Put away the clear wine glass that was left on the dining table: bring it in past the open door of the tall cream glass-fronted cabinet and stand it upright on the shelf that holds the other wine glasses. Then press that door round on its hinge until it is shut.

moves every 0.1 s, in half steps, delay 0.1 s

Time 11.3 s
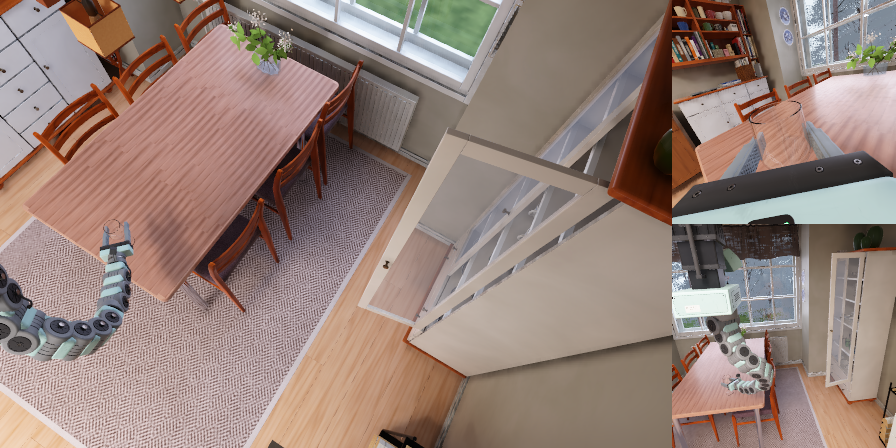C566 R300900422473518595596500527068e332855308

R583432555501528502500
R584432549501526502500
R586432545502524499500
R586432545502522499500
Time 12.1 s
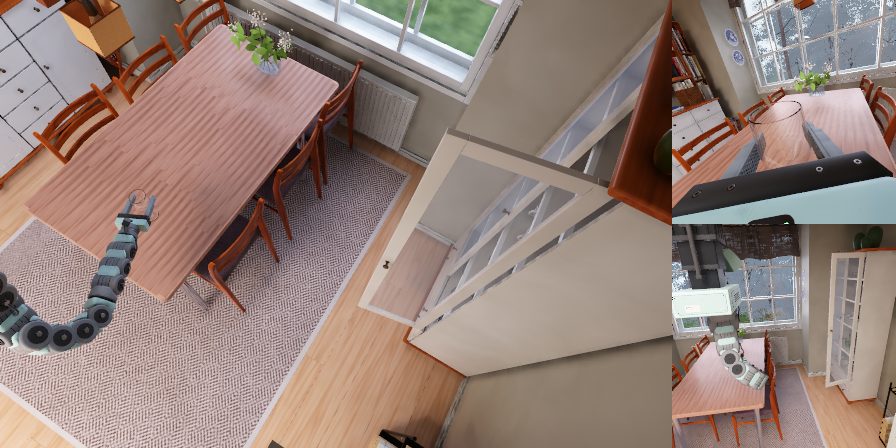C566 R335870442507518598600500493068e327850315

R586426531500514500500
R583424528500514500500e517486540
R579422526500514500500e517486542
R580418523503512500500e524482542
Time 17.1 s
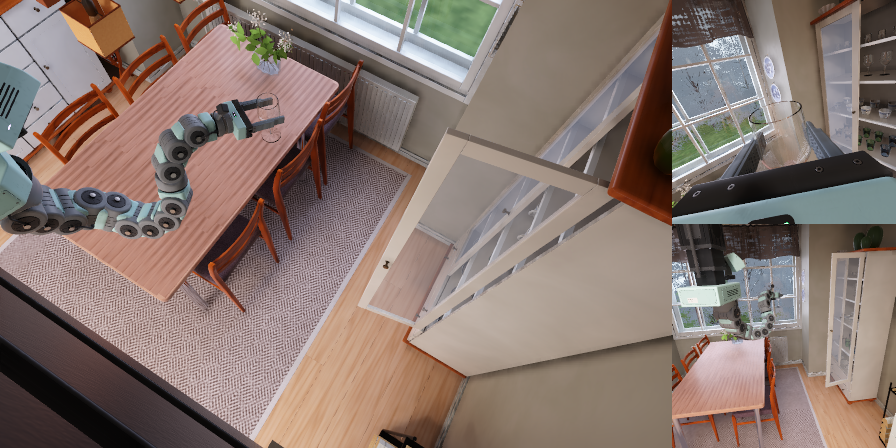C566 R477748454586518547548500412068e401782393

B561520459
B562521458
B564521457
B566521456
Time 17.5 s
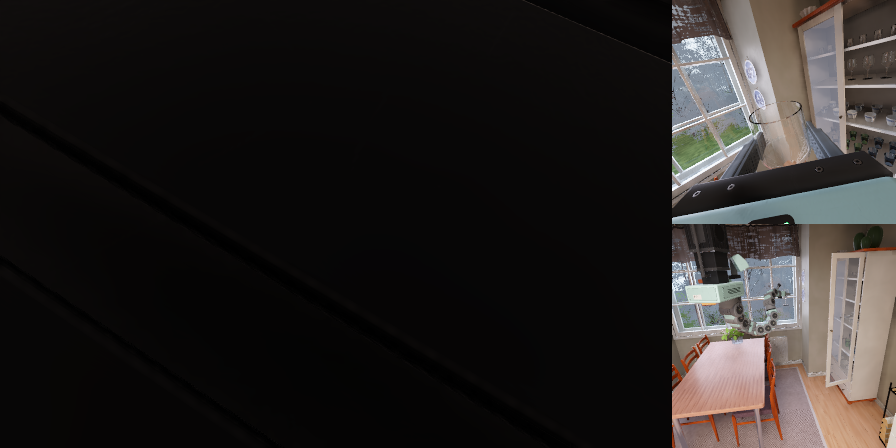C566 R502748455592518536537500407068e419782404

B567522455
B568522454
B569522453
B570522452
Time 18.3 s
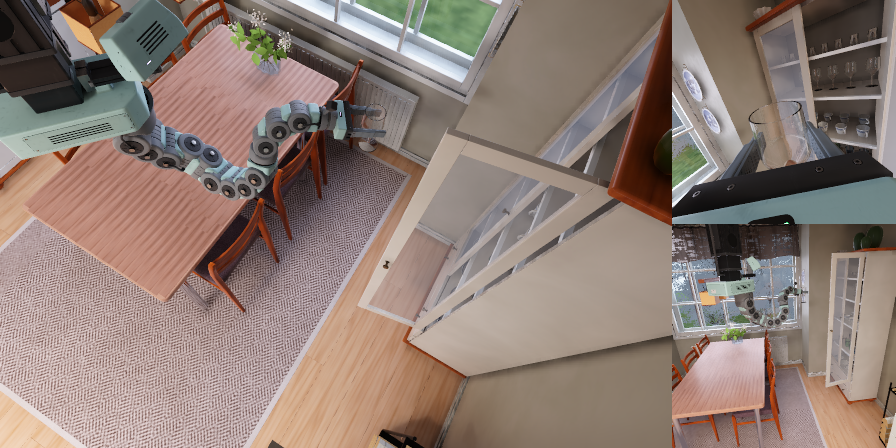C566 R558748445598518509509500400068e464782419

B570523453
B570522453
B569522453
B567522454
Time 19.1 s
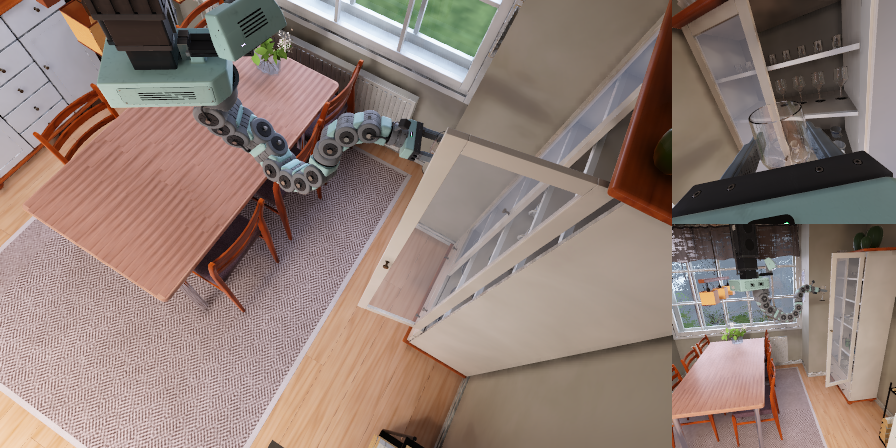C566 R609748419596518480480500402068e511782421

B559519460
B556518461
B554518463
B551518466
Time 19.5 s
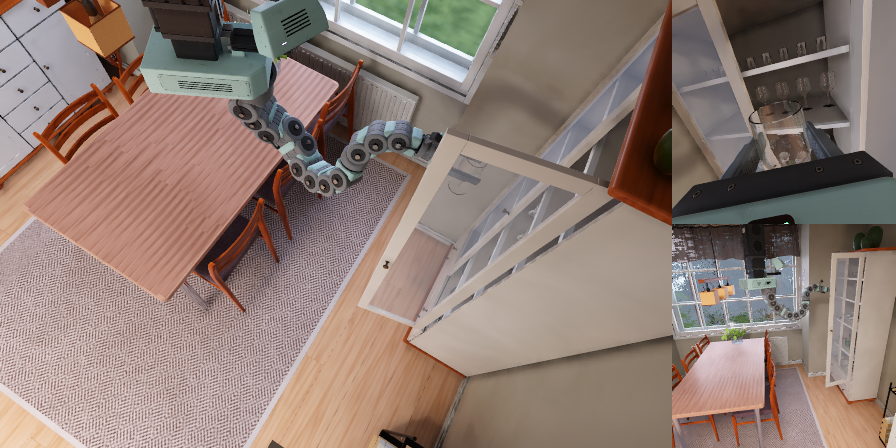C566 R628748404593517469468500405068e532782418

B548517468
B545515469
B543514471
B540513473
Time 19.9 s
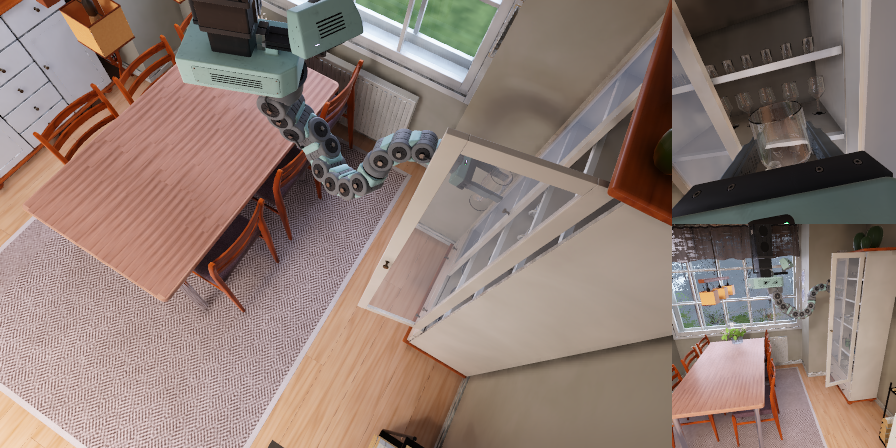C566 R642748390590517459459500409068e548782413

B536513476
B532512478
B528510480
B525508483
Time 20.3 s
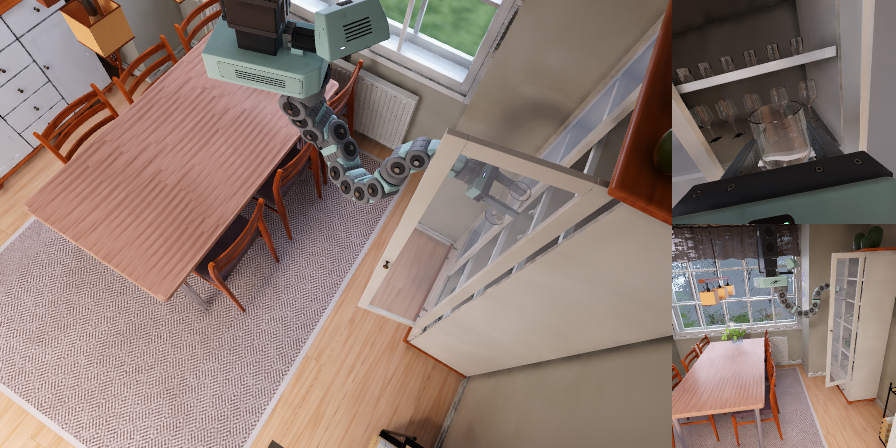C566 R652748378586518452452500412068e560782409

B521507486
B518507488
B514506490
B510504493
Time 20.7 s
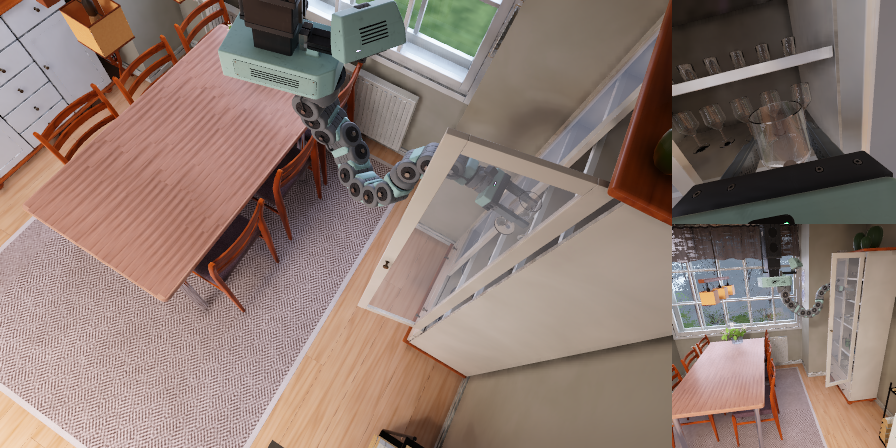C566 R658748370584518448448500415068e567782405

B506502496
hold
hold
hold
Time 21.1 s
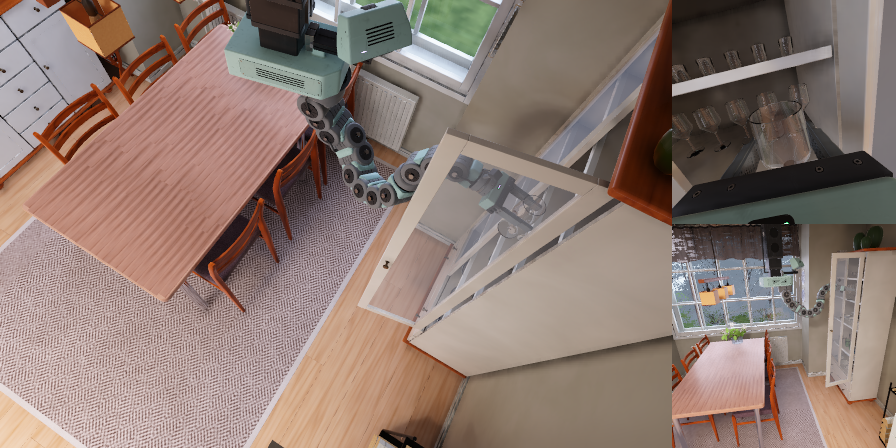C566 R659748368583518447446500416068e569782404

R516500495
R536502491500498500500
R559502486500496500500
R573498481499496498500
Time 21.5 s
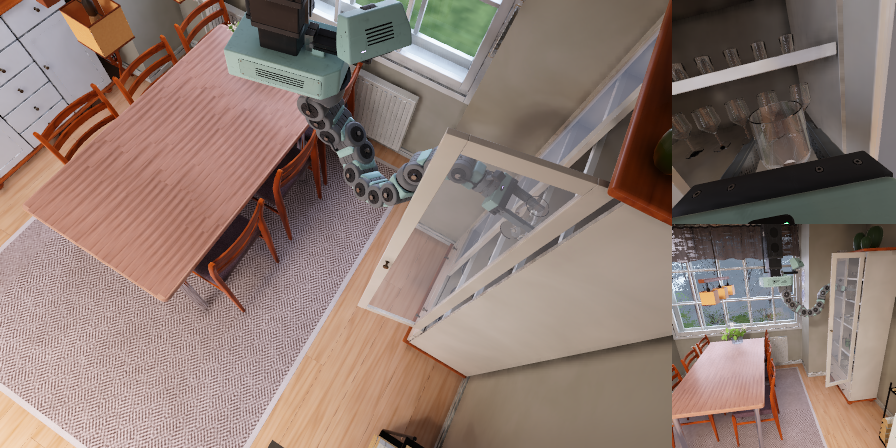C566 R663749367583518448447500415068e572782405

R580500470
R579500461
R570502460
R561500465499500498500
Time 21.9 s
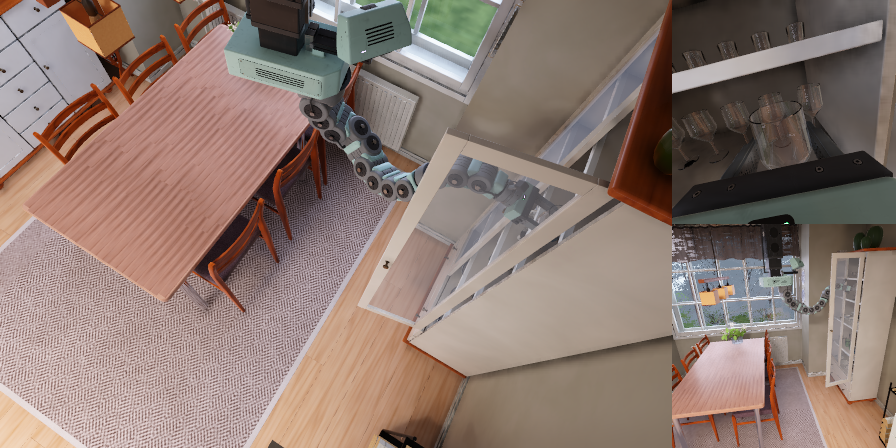C566 R679749361585518450449500414068e584779410

R550498470
R542504473
R536502481
R528506484
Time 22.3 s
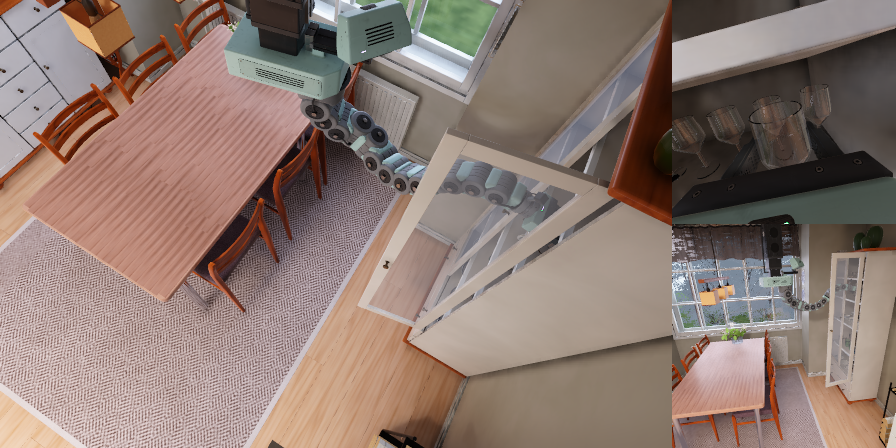C566 R691750354585518450449500414068e593775412

R520508487
R514506492
R508510494
R503512498
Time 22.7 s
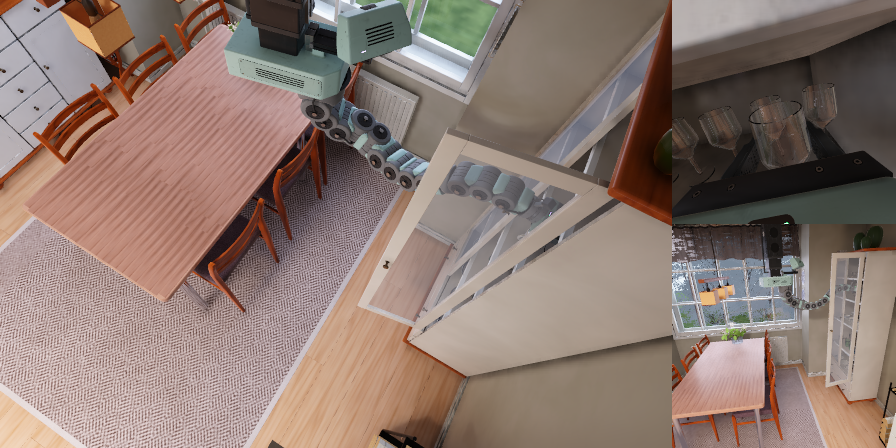C566 R695752351585517450449500414068e597774413

R502508499
R500506500
hold
hold
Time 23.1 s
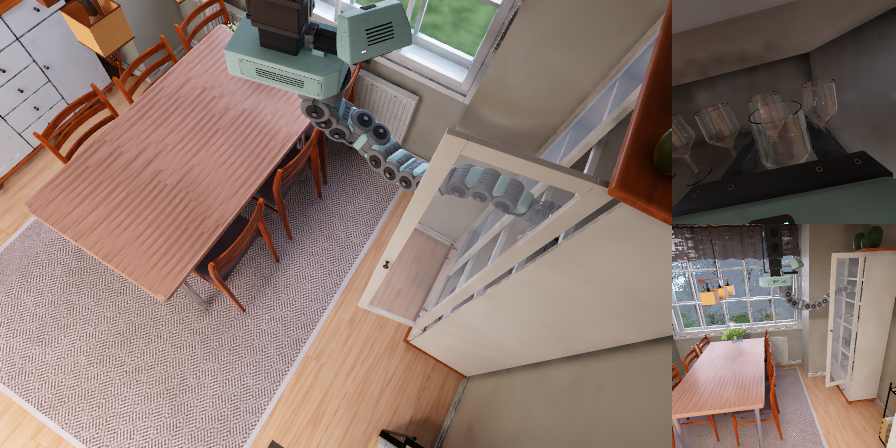C566 R696754351585517450449500414068e597775413

R500504500500500500527
hold
hold
hold
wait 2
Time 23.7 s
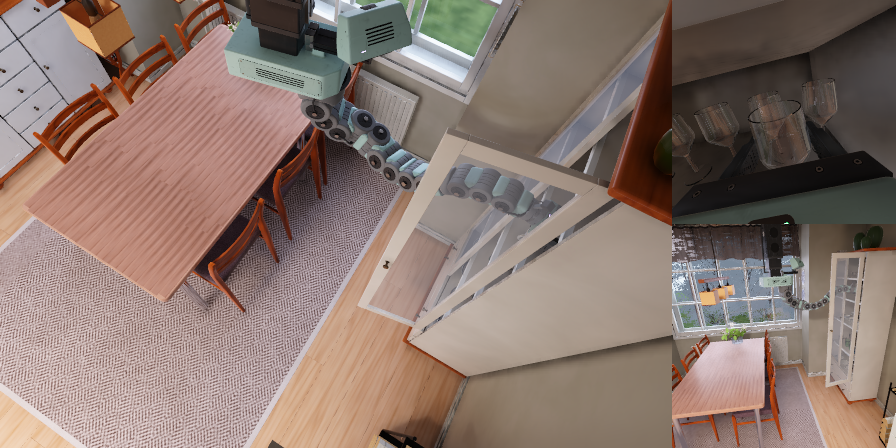C566 R696755351585517450449500414076e597776413

hold
hold
hold
hold
R483498508
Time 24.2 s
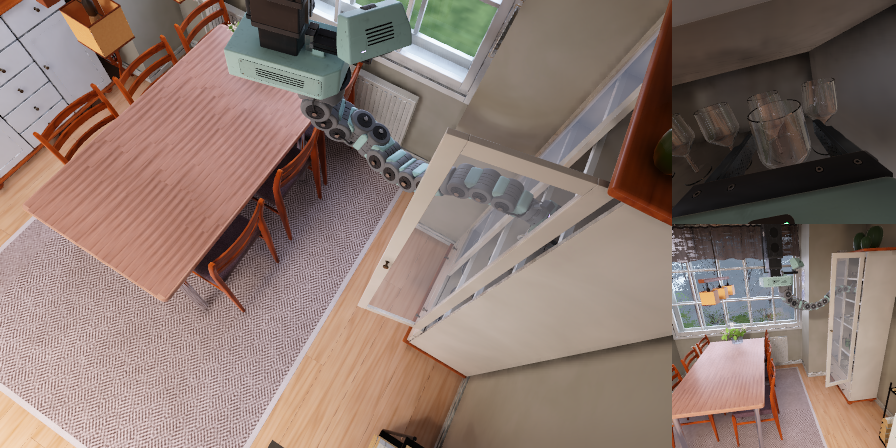C566 R696755351585517450449500414095e597776413

R466496518
R449496528
R437492537500500500460
R423490545500500500460
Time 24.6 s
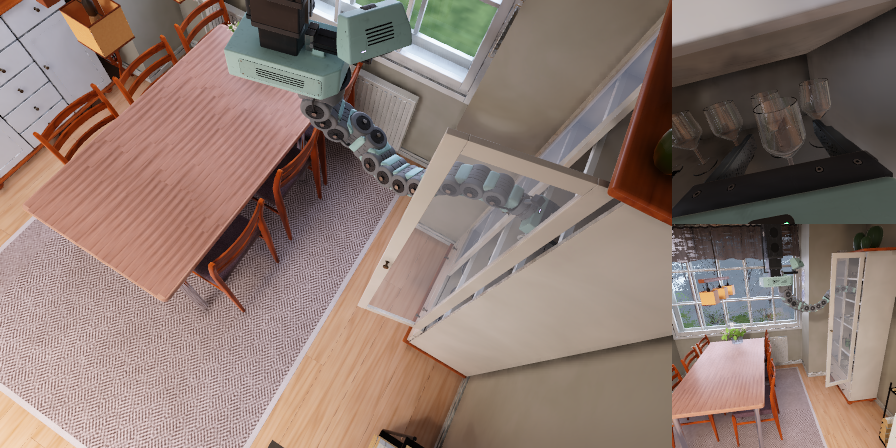C566 R688754355584517449448500414095e592779412

R414492552498498501460
R407490557497494502500
R408490561494488502460
R418486561488480501460
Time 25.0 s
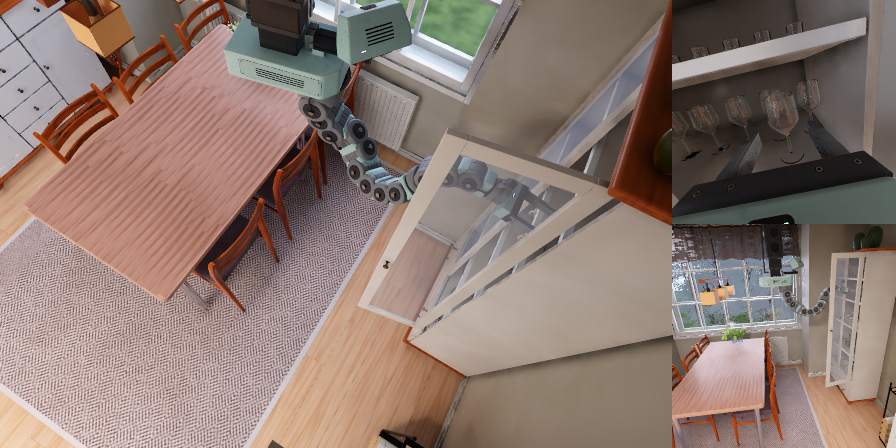C566 R670751367585516450450498413073e577784408

R430490557482472503460
R442488553478466501460
R447488549477464502460
R450490550478464504460
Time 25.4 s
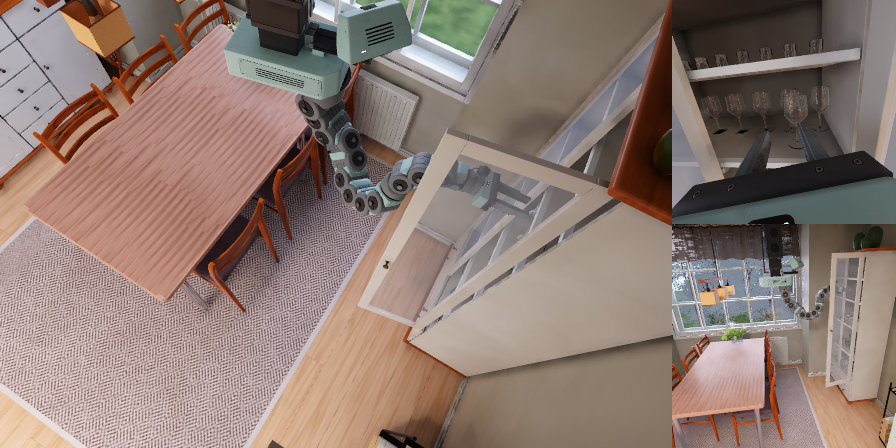C566 R656749379593511466467486406041e560787400

R448490551479466506463
R441492554479466508500
R432494556480466510500
R419496555481464512500
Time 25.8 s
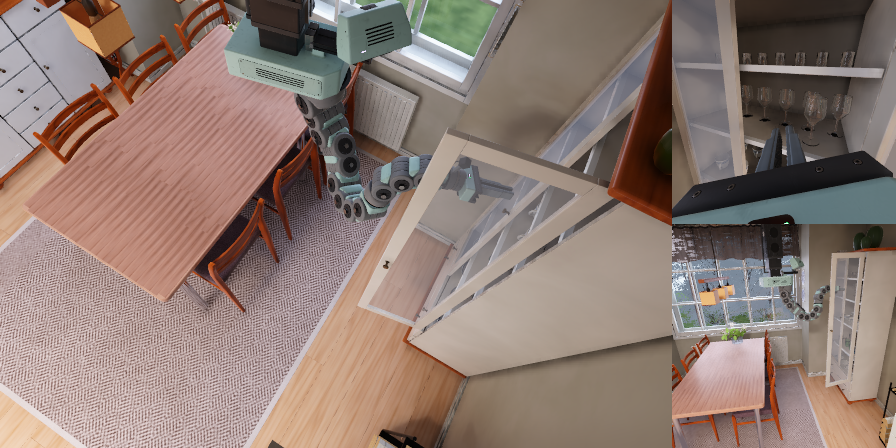C566 R644747389598513487491470405005e549788393

R410498557483464510500
R402502553484464509500
R395506550486466508500
R390510540489470506500
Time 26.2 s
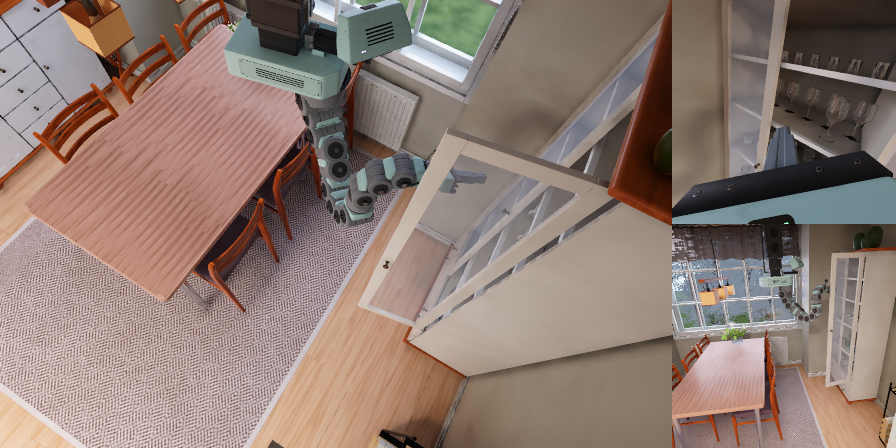C566 R625747401598519508515460410000e538786387

R387516529494474502500
R387518512498482497500
R389520498501488494500
R391522484507496492500
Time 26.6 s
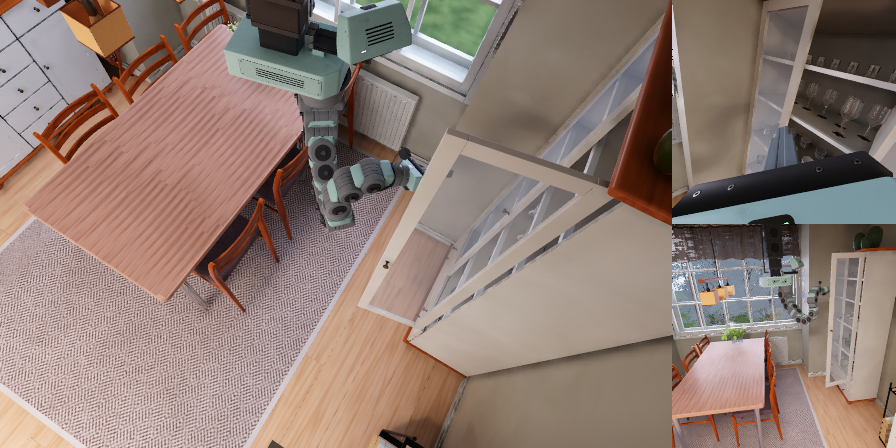C566 R601751405596519521528456415000e524789384

R394526474508502491500
R398534464511508492500e329554518
R405540453514512492500
R401548437518520494500
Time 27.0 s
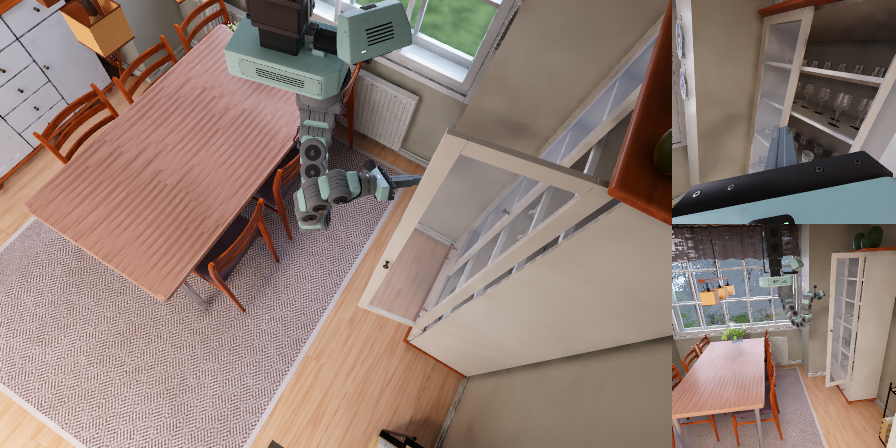C566 R581756400597512520523459412000e504800386

R408556434519522496500e398566554
R428558434516522498500e413554555
R433564430514524502500e421544554
R442568426514524505500e442538546
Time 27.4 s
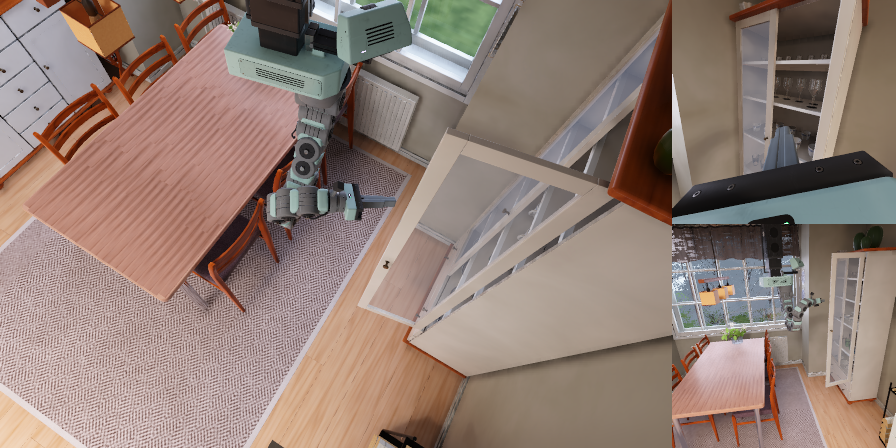C566 R563768386600507505507471405000e478813397

R454574422515524506500e463536537
R469580418514522509500e476530528
R486584421513520510500e488522517
R505588424512516513500
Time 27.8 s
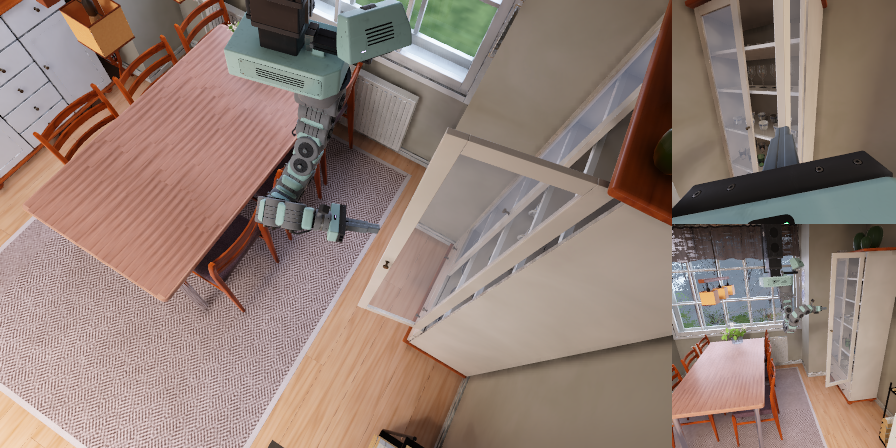C566 R554784370599512490492481402000e469821405

R521590432511514514500
R539584446511508514500
R549576466511504514500
R547556483508502511500
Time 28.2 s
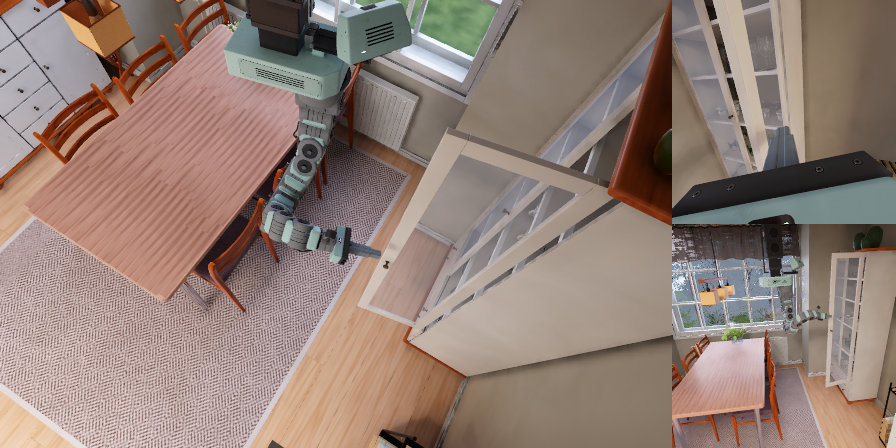C566 R559802357596521485487488402000e472825405

R536538495506500508500
R521518502
R508504501
hold
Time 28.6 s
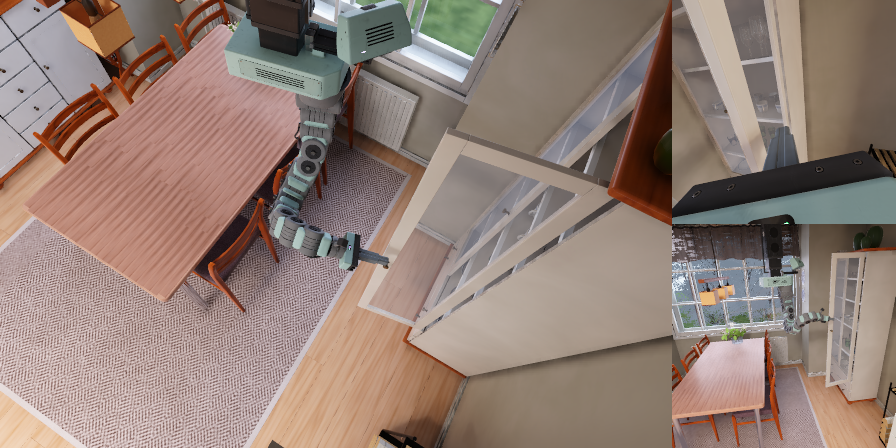C566 R565809355595526485487491401000e478827403

hold
hold
R512502513501498502500
R525502526504494502500
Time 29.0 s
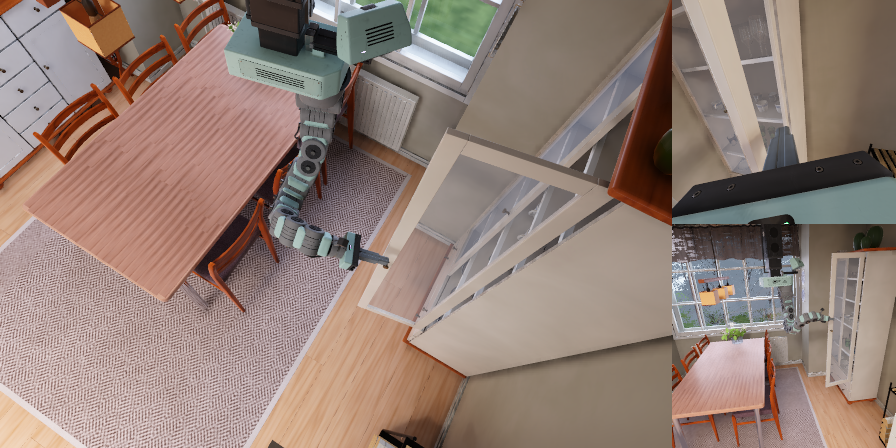C566 R565809356595527485487491401000e478826404

R529502536506492501500
R526502538506490501500
R521502539504490502500
R516502538504492502500e504498505
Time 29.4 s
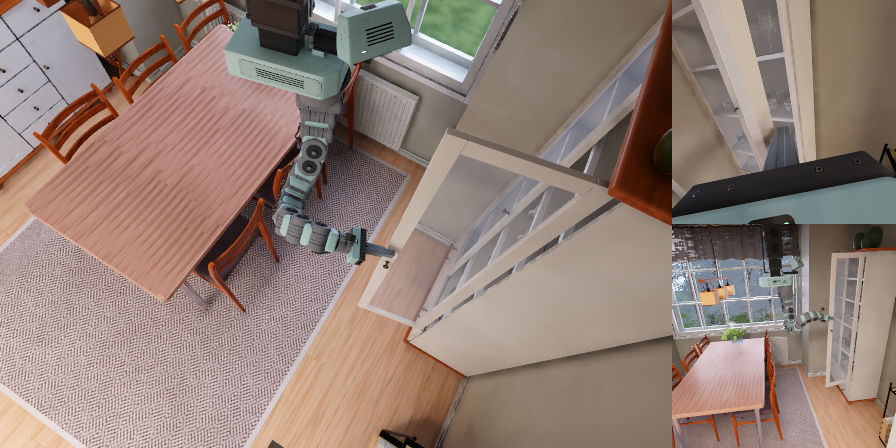C566 R571810363596528492493494400000e481827404

R516502545504490502500
R520502557506488501500
R531498569507486500500
R539500579508484501500
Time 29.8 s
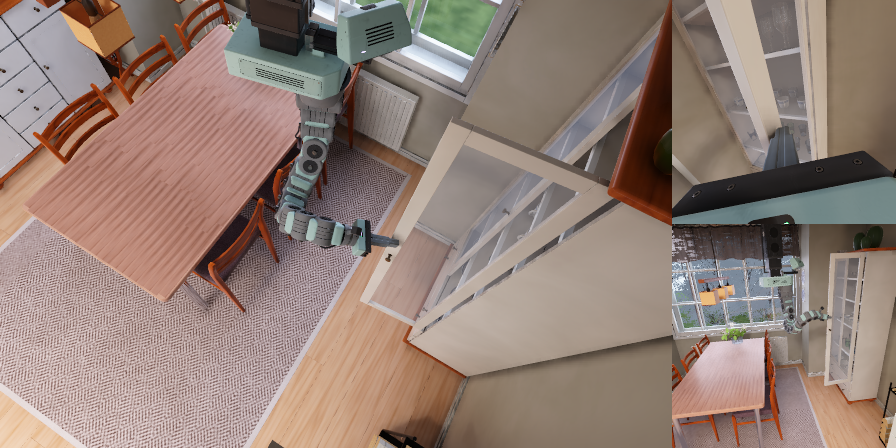C566 R575810373596529500500498400000e483827405

R548500581508482501500
R554500582508482501500e540506507
R561500579508482501500e544504505
R565500577508482501500
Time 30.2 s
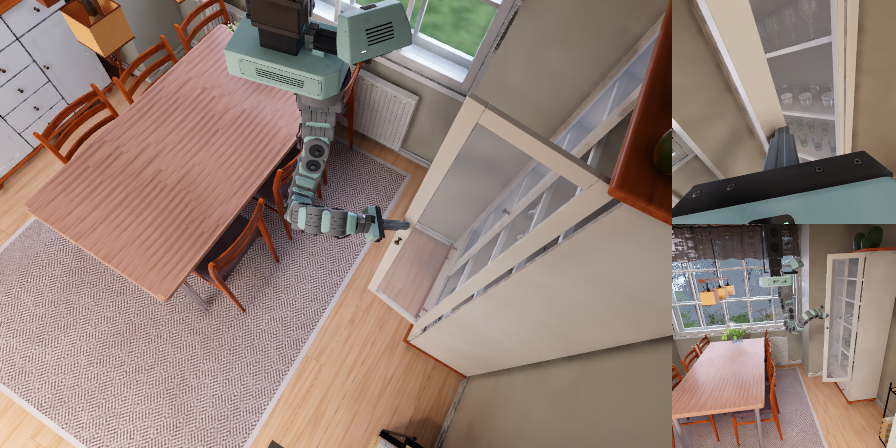C566 R586810390595529513512504401000e491829407

R570498570508484501500
R575498567508486501500
R578498561507486502500
R581500555507488502500
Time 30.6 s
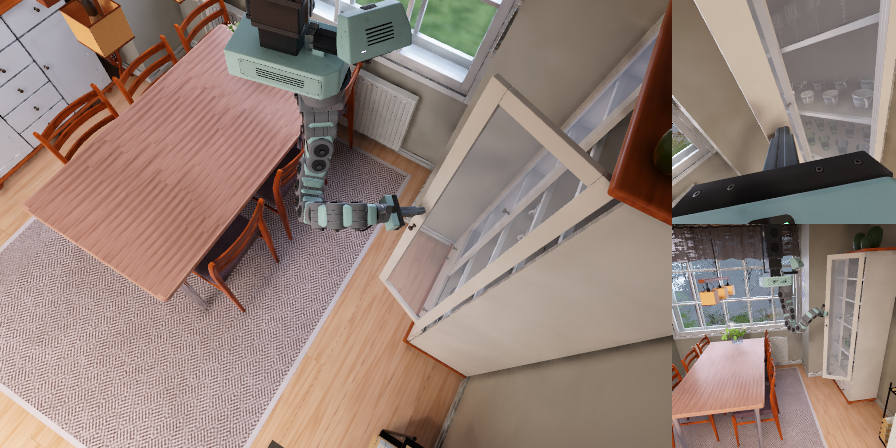C566 R602810405592529525523510403000e503830408

R583500548505492504500e562488493
R587502543504496505500
R589500536501500504500
R591500532499504506500
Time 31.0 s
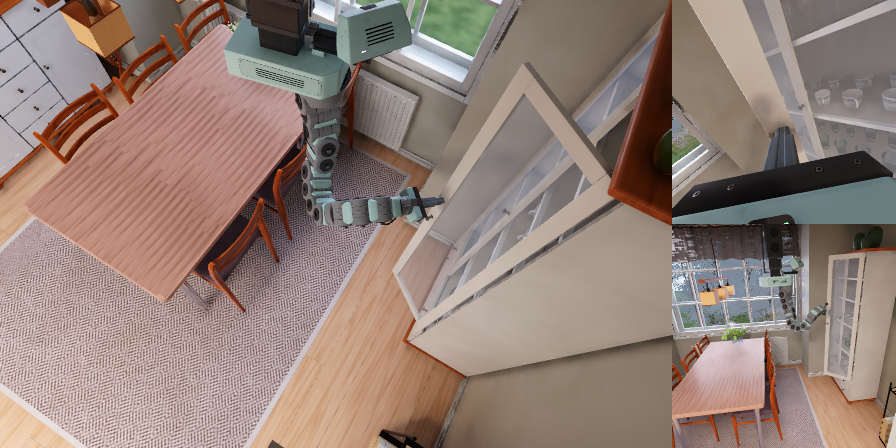C566 R620810415590531532529514405000e517828406

R592500526498508507500
R594500519496510505500
R594500512496514505500
R594500505496516505500e565470507
